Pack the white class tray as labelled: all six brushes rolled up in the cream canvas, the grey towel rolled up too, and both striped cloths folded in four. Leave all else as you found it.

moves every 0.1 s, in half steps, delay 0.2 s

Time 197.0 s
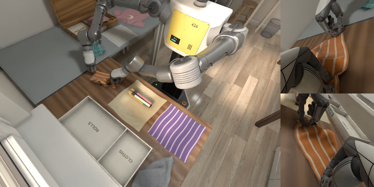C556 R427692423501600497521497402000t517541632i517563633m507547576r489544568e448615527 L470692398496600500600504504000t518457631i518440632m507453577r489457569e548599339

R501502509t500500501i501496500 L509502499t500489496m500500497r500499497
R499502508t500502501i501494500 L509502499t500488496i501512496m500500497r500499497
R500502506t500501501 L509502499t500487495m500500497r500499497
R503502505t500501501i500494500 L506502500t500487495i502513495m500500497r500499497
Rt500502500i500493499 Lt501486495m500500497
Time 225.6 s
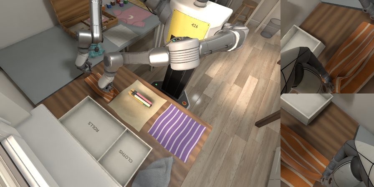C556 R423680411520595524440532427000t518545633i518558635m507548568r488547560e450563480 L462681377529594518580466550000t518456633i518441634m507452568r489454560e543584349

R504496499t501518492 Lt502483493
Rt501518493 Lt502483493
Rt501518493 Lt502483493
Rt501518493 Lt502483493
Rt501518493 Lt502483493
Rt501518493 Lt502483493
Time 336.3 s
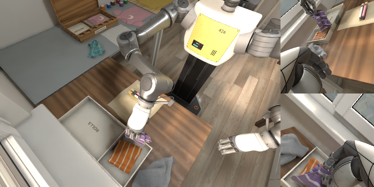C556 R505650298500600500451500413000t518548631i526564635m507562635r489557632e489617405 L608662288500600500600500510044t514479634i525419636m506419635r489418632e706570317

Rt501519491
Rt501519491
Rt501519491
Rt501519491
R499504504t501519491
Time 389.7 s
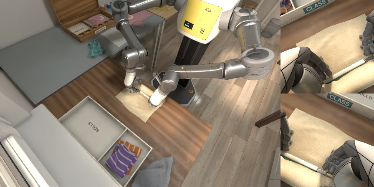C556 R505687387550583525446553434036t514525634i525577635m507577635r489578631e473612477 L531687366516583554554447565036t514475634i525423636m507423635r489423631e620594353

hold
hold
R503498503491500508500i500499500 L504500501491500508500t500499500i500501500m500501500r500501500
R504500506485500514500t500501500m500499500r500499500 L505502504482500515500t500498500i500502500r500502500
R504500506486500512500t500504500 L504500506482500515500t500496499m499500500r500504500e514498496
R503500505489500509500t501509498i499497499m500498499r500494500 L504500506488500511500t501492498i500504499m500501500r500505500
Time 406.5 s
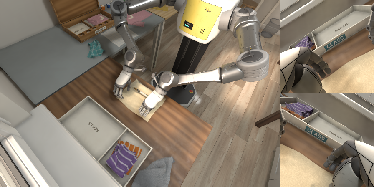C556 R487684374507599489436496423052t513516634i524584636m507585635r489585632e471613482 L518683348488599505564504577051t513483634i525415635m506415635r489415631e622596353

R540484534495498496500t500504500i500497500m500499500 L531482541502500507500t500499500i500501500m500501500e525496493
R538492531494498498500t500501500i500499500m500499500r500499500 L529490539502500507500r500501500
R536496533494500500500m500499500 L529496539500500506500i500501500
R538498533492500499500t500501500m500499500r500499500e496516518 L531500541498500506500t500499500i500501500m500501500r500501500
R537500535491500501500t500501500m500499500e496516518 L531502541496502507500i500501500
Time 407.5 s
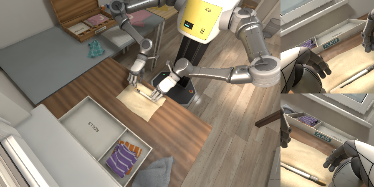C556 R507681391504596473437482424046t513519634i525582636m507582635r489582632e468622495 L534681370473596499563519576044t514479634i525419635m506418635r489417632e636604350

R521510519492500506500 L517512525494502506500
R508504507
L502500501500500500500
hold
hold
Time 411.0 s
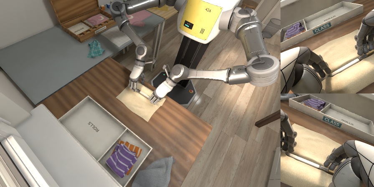C556 R508689389525596493437511423053t513517634i525586635m506586636r489586631e469618490 L532689371488597523564490576050t513481634i525416635m506415635r489417632e630599350

R499496497506500496500t500502500m500499500r500498500 L499496497506500494500t500493499i500504500m500503500r500504500
R499496497506500496500t500506499i500497500m500498500r500496500 L499494497506500496500t500498500i500503500r500502500
R498496499505500497500t500499500i501500500m500499500r500499500 L498496499506500496500t500499500i500501500m500501500r500502500
R498496499505500497500t500503500i500498500m500498500r500497500 L499498497t500496500i500503500m500502500r500504500
R497498497503500497500t500499500r499500500 L499498497503500497500t500490498i499505499m500503499
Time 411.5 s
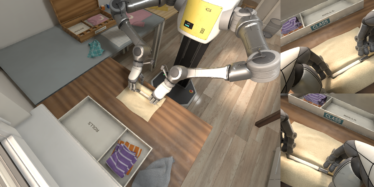C556 R507689388530595498437518424043t514523634i525581635m506582635r489580631e469614488 L531689370493595530563481575041t514477634i525420635m506419635r489421632e628595351

R497498495503500497500t500503500i500496500m500496500r500498500 L499498497t500493499m500503500
R497498497t500499500i500499500m500498500r500498500 L497498497503500499500t500502501i500501501r500500499
R497498497503500499500t500504500i500498500r500496500 L497500497t500502501i501497501m500504501
R497500497503500497500t500500501m500499500r500499500 L499500497501500498500t500500501r500499500
R497498495t500503500i500496500m500495500r500497500 L499500497501500496500t500499500i500502500m501500500
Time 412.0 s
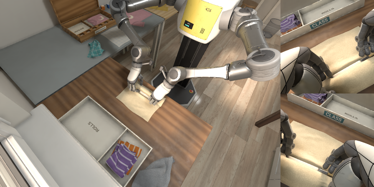C556 R506689387533595501438522425040t514523634i525579635m506579635r489577631e470613486 L530689369495595532563478575035t515474634i525423636m506423635r489424631e626594351

R497498497503500499500t501504500i500496500r500496500 L499498497t500494499i500506499m500500499
R497500497505500497500t501505500i500496500m500495500r500495500 L499498497503500499500t501489498i499509499m500502499r500501500
R497500497t501504500i500496500m500495500r500496500 L497498497503500497500t501491498i499506499
R497498497503500497500t501505500i500496500m500495500r500501500 L497500497503500497500t500494499i500503500
R497500497506500496500t501506500i500496500m500495500r500501500 L497502497505500497500t500495499i500502500r500501500
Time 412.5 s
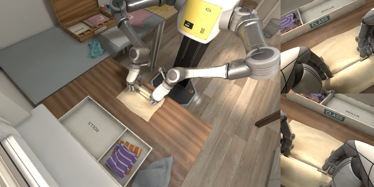C556 R505689386535594504439526425031t514525635i525573635m506573635r489573632e470612484 L530688368497594534562475574028t515470634i524429635m507424635r489424631e625592352

R497500495506500496500t500502500i500495500m500501500e505490485 L497502495506500496500t500495499m500502500
R497500495506500496500i500495500m500501499e506490483 L499502496506500494500t500494499m500502500
R499500497506500496500t501508498i500498499m500497499r500499500 L499502497506500494500t500494499i500502500r500501500
R499500497506500496500t501513497i499497498m500495499 L499502497506500494500t500493498i500503499m500503499
R499500497506500496500t501512498i499497499r500499500 L498502499506500494500t500492498i500504499m500504499r500501500e479492508
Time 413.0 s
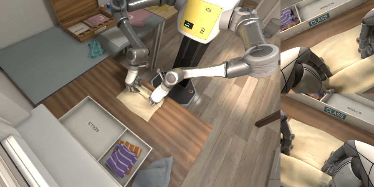C556 R504689385539591509440533427029t514525635i525569636m506572635r489573631e471610482 L529688367501592539561468573026t515469634i525430635m507424635r489425631e622590353

R499500497505500497500t501511498i499496499r500499500 Lt501490498r500502500
R500500500503500499500t501512498r500498500
Rt501513497i500495499m500495499
Rt501514497r500498499
Rt501514497r500497499 Lt501490498i499505499m500504499r500502499
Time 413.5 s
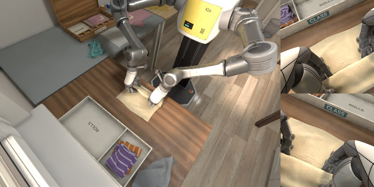C556 R504688384542590512441537428026t515528635i525569635m506572636r489572632e472609480 L528688366503591542560465572026t515469634i525429635m507425635r489426631e620588354

Rt501514497i499496499m500494498
Rt501514497r500498499
R503502503t501514497 Lt501490497i500506498m500505499r500501500
Rt501514497 Lt501490497
Rt501514497r500499500 Lt501490497
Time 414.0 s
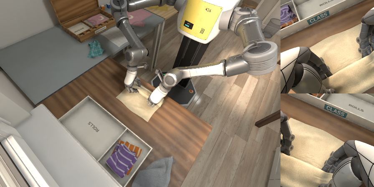C556 R504688384542590512441537428024t515529635i525567635m506572636r489572631e472609480 L528688366503591542560465572025t515469634i525430635m507425635r489427631e620588354

Rt501514497 L503502503t501490498i499506499
Rt501514497
Rt501514497
Rt501514497i500496499 Lt501489497
Rt501515496m500493498 Lt501489497
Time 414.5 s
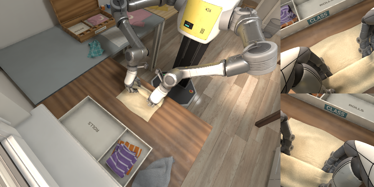C556 R504688384542590512441537428025t515528635i524567635m506572636r489573632e472609480 L528688366503591541560465572025t515469634i525430635m507425635r489427631e620588354

Rt501515496r500498499
Rt501515496
Rt501515497
Rt501515497
Rt501515497r500499500
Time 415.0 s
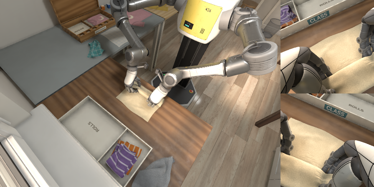C556 R504688384542590512441537428025t515528635i525567635m507572636r488573631e472609480 L528688366503591541560465572025t515469634i525430635m507425635r489427631e620588354

Rt502515496
Rt502515496
Rt502515496
Rt501515497
Rt501515497
Rt501515497
Rt502515496
Rt502515496
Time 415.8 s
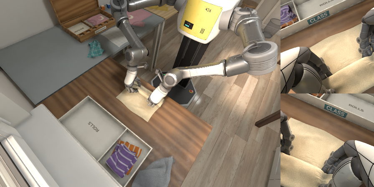C556 R504688384542590512441537428025t515528635i525567635m507572636r488573631e472609480 L528688366503591541560465572025t515469634i525430635m507425635r489427631e620588354

Rt502515496
Rt501515497
Rt501515497
Rt501515497
Rt502515496
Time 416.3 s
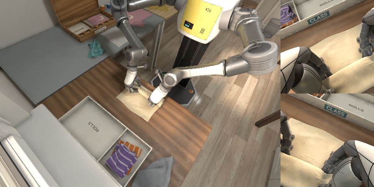C556 R504688384542590512441537428025t515528635i525567635m507572636r488573631e472609480 L528688366503591541560465572025t515469634i525430635m507425635r489427631e620588354

Rt502515496
Rt502515496
Rt501515497
Rt501515497
Rt501515497
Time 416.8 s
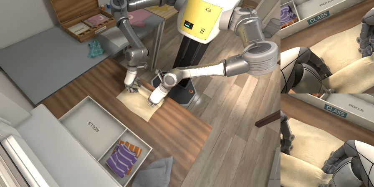C556 R504688384542590512441537428025t515528635i525567635m507572636r488573631e472609480 L528688366503591541560465572025t515469634i525430635m507425635r489427631e620588354

Rt502515496
Rt502515496
Rt502515496
Rt501515497
Rt501515497
Rt501515497
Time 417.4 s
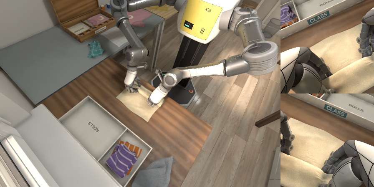C556 R504688384542590512441537428025t515528635i525567635m507572636r488573631e472609480 L528688366503591541560465572025t515469634i525430635m507425635r489427631e620588354

Rt502515496
Rt502515496
Rt502515496
Rt501515497
Rt501515497
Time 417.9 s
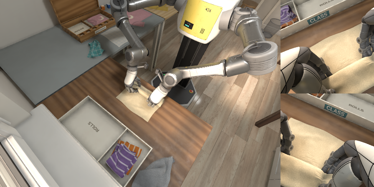C556 R504688384542590512441537428025t515528635i525567635m507572636r488573631e472609480 L528688366503591541560465572025t515469634i525430635m507425635r489427631e620588354

Rt501515497
Rt502515496
Rt502515496
Rt502515496
Rt501515497
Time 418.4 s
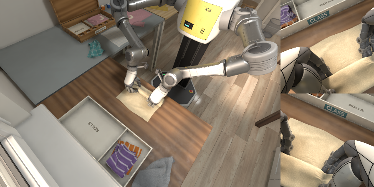C556 R504688384542590512441537428025t515528635i525567635m507572636r488573631e472609480 L528688366503591541560465572025t515469634i525430635m507425635r489427631e620588354

Rt501515497
Rt501515497
Rt502515496
Rt502515496
Rt502515496
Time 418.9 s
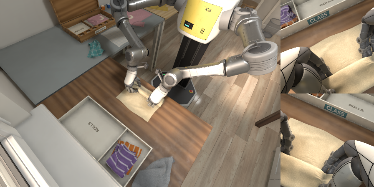C556 R504688384542590512441537428025t515528635i525567635m507572636r488573631e472609480 L528688366503591541560465572025t515469634i525430635m507425635r489427631e620588354

Rt501515497
Rt501515497
Rt501515497
Rt502515496
Rt502515496
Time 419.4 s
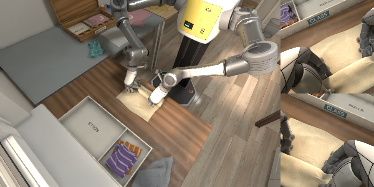C556 R504688384542590512441537428025t515528635i525567635m507572636r488573631e472609480 L528688366503591541560465572025t515469634i525430635m507425635r489427631e620588354

Rt502515496
Rt501515497
Rt501515497
Rt501515497
Rt502515496
Rt502515496
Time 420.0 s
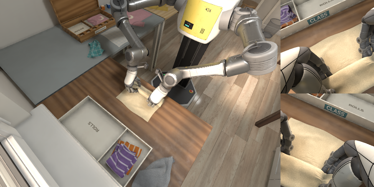C556 R504688384542590512441537428025t515528635i525567635m507572636r488573631e472609480 L528688366503591541560465572025t515469634i525430635m507425635r489427631e620588354

Rt502515496
Rt501515497
Rt501515497
Rt501515497
Rt502515496
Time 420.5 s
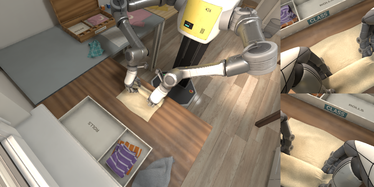C556 R504688384542590512441537428025t515528635i525567635m507572636r488573631e472609480 L528688366503591541560465572025t515469634i525430635m507425635r489427631e620588354

Rt502515496
Rt502515496
Rt501515497
Rt501515497
Rt501515497
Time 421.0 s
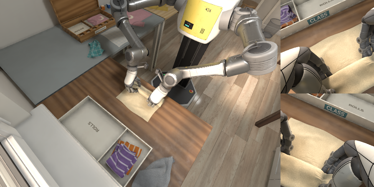C556 R504688384542590512441537428024t515528635i525567635m507572636r488573631e472609480 L528688366503591541560465572025t515469634i525430635m507425635r489427631e620588354

Rt502515496
Rt502515496
Rt502515496
Rt501515497
Rt501515497
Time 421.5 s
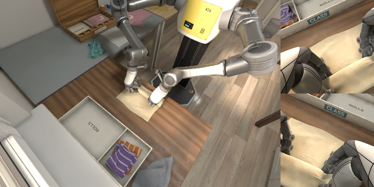C556 R504688384542590512441537428024t515528635i525567635m507572636r488573631e472609480 L528688366503591541560465572025t515469634i525430635m507425635r489427631e620588354

Rt501515497
Rt502515496
Rt502515496
Rt502515496
Rt501515497
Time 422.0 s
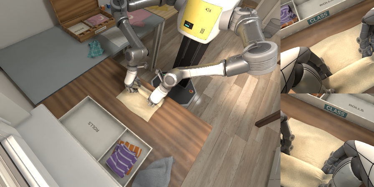C556 R504688384542590512441537428024t515528635i525567635m507572636r488573631e472609480 L528688366503591541560465572025t515469634i525430635m507425635r489427631e620588354

Rt501515497
Rt501515497
Rt502515496
Rt502515496
Rt502515496
Rt501515497i499496499 Lt501489497
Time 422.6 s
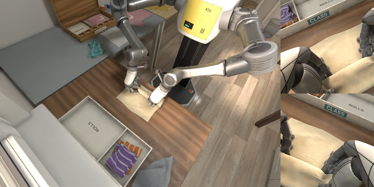C556 R504688384542590512441537428024t515528635i525567635m507572636r489573631e472609480 L528688366503591541560465572025t515469634i525430635m507425635r489427631e620588354

R502502501t501510498i499499500m500496498 L501502503t500493498i500503499m499503499r500499500
Rt500502499i500505500m500501498r500502500 L501500503t499501500i500498500m499500500r500497500
Rt500497500i500509501m500504499r500503500 Lt499506500i500494500m500498500r500496500
Ri500509501r500503500 Lt499506500i500494500
R501500503t499497500i500507501m500502500 Lt499506500i500495500
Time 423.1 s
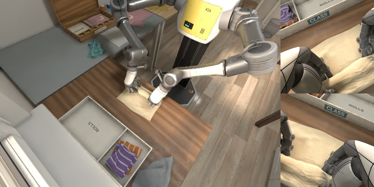C556 R504688384542590512441537428028t515528634i525570635m507574635r488575631e472609480 L528688366503591542560465572029t515471634i525428635m506424635r489424631e620588354

Ri500502500 Lt500502500i500498500
hold
Ri500499500
hold
R502498501497500501500t500499500i500501500m500501500r500501500 L502498501499500502500
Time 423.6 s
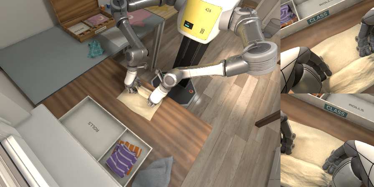C556 R504689384542590512441537428034t514525634i525576636m507576635r488577631e472609480 L528688366503591542560465572036t514476634i525423635m507423635r489423631e620588354

R500498500494500506500i500501500 L500498500494500506500
R500496500488500511500 L499496497486500510500
R500496500486500512500 L501496498484500512500
R501496503483500513500 L502496501483500513500
R503494503481500515500 L501496503482500515500
R504494506478500516500i500501500m500501500r500501500 L503496503482500517500e521530492
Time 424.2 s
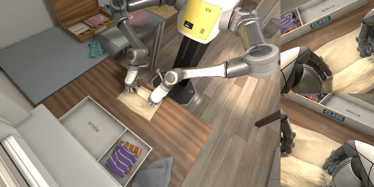C556 R503688384534594504438526425036t514524634i525577636m507577635r488578631e470611483 L528688365497594533562476575037t514476634i525423635m507423635r489423631e624592352

R504492506477500518500 L504494506481500519500
R504492506477500520500 L506494508479500519500
R506492506474500521500e500538519 L506494506479500519500
R506492506474500521500e500536519 L504492506479500519500i500501500
R506492508474500521500e502540520 L504494506479500519500
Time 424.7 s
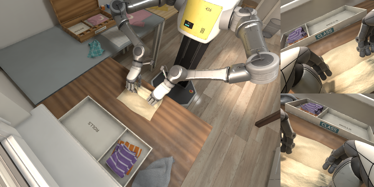C556 R503686384518597484436499423037t514524634i525578636m507578635r488578632e469619490 L528686365481597515564501577036t514476634i525423635m507423635r489423631e631601350

R506492508474500521500e506546519 L506494508479500519500m500501500
R506496506475500519500e507544517 L506496506480500517500t500497500i500501500r500504500
R507496504477500518500i500499500m500499500r500499500 L506498506480500517500t500500501r500501500
R506498506477500518500 L506500508480500517500t500500501r500502500e508536502
R506500508477500520500t500502500i500498500m500498500r500498500 L506500508480500517500t500495499i500503499m500502499r500504500e501532504
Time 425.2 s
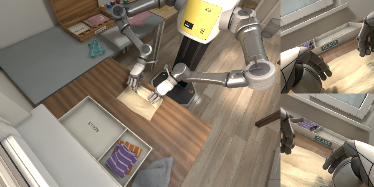C556 R504684384499592461440469427037t514524634i525578636m507578635r488578632e470630495 L528684366465594496562526574034t515474634i525424635m507424635r489425631e635611350

R507502511477500520500t500503500m500499500r500496500 L507502511480500517500t501497500i500502500m500503500r500502500
R509502511477500520500t501507498i500496499m500498499r500494500 L509502511480500517500t500496499i500501500m500501500r500503500
R510502509477500518500t500502500i500497500m500497500r500498500 L510502509482500515500t500494499i500502500m500501500r500502500
R510502509480500517500t500501500i500499500m500499500r500497500 L508502509485500514500t500499500i500501500m500502500
R506502508484500512500t500503500i500498500m500499500r500497500e508518502 L506500508488500511500t500498500i500504500m500505500r500502500
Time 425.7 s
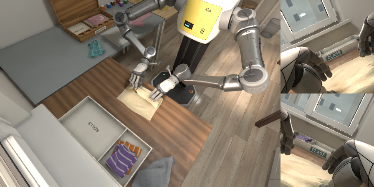C556 R505684386484580443447444436029t515529633i525574635m507575635r488573632e474641499 L529684367451585479556549567028t515471634i525426635m507426635r489428631e636620352

R504500506489500507500t500501500i500498500m500498500e504510499 L504500506491500508500t500498501r500503500
R501498503497500501500t500503500i500496500m500495500 L503500503497500501500i500504500m500504500r500502500
R500500500505500497500t500502500i500496500r500498500 L502500501503500497500t500499500i500501500m500501500r500504500
R499498497511500491500t500501500i500499500m499500500r500497500 L500498500509500492500t500494498i500504499m500503499r500505500e495480496
R499498497518500485500t500505499i500497499m500499499r500496500 L498500499514500488500t500499500i500501500m500502500r500501500
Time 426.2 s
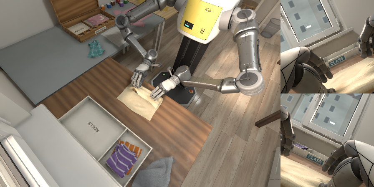C556 R506684387479574436451435442023t515531634i525570635m507571635r488570631e475643500 L530684368446580473553557563019t516467634i525431635m507432635r489432631e637624352

R498500499523500480500t500501500i500498500m500497500r500499500 L497500497520500483500t500499500m499500500r500501500
R496500499526500479500i500499500m500500501r500499500 L499500496523500482500t500496499i500501500m499500500r500501500
R499498497528500478500t500503500i500498500m500499500r500498500e485454481 L499498497523500480500t500500501i500501500m500501500r500499500e494458494
R497500495528500478500t500500501i500499500m500498500r500501500 L499498497523500480500t500499500m501500500r500501500
R497500495528500480500t500501500m500498500r500499500 L497500495523500480500t500503501i500499501r500498500
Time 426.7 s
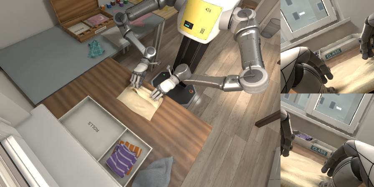C556 R505685386492587451443456431019t516533634i525567635m507569635r488566632e472635498 L530685368457590487559538571013t516462633i525433635m506433635r489436631e636615351

R495500496526500479500t500505498i500497499m500497499r500496500 L497500497521500481500t500501500r500499500
R497500497525500481500t501508498i499495499m500497499e492454479 L497500497521500481500i500499500e482456503
R495500496523500482500t500505499i500497500 L497498497520500483500t500502500m500499500r500498500
R496500494523500482500t499500500i500501500m500500501r500501500 L496500494518500483500t499503500i500498500m500498500r500497500
R496502494523500482500t499495501i500504501m500502501r500504500 L496502494518500483500i500499500
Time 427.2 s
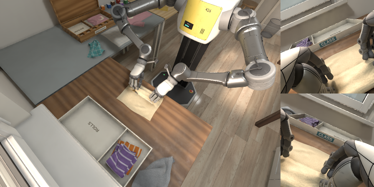C556 R505686386510596474437486423008t517540632i524563634m507565634r489562632e469623492 L529686367474596507563511577016t516464634i525433635m507433635r489434631e633604350

R496502494520500483500t498490502i500508501m500506501r500509500 L496500494520500483500t499504500i500497500m500497500r500496500
R496502494520500483500t499494501i500504501m500502500r500505500e503462472 L496500494520500483500t500502500i500499500m500499500r500498500
R495502496520500483500t499494500i500504500m500506500r500506500 L497500495518500483500t500503500i500497500m500497500r500497500
R497504497520500483500t500499500i500501500m500504501r500501500 L497502495518500483500i500499500m500499500e463462511
R499506497520500483500t499496500i500504500m500508501r500505500 L497504495518500483500t500502500i500498500m500498500r500497500
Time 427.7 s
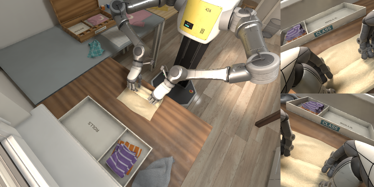C556 R504687385526596494437512423020t516533634i524569636m507567635r488569631e470613486 L528687366489596525563487576023t515469634i525430635m507430635r489429631e627595351

R497504497519500485500m500503500 L497504497518500485500
Rm500502500 L500504500511500491500m500498501
R502500501m500501501 Lm499497502r500498501
Rr500503501 Lr500497502
Lm500496502
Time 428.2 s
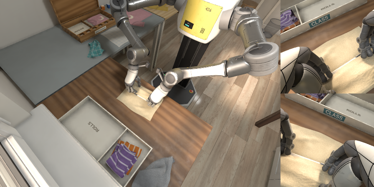C556 R504688384537592507440530426028t515528634i524573635m507573634r489572631e471609482 L528688366500592539561469573026t515471634i525428635m507430634r489428630e621588353

R501502503501500498500r500503501
Rm500501501 Lm500495502r500497501
Lr500496501
Lm500495502
R501502503499500502500m500502501
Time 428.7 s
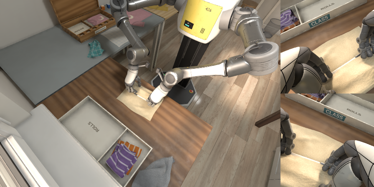C556 R504688384538592508440531426029t515528634i524573636m507573635r489574631e471609482 L528687366501592538561469573026t515471634i525428635m506429635r489428631e621588353

R501500503491500510500 L505504504491500508500
R503496503480500517500 L508500507480500517500i500501500m500497502r500499501
R504492506474500521500r500501500 L510496509474500521500m500498501e531540489
R506490506474500521500m499500500r500499500 L508494509476500524500r500501500e530542491
R506490506475500519500m500499499 L506492508478500522500t500499500m500501499
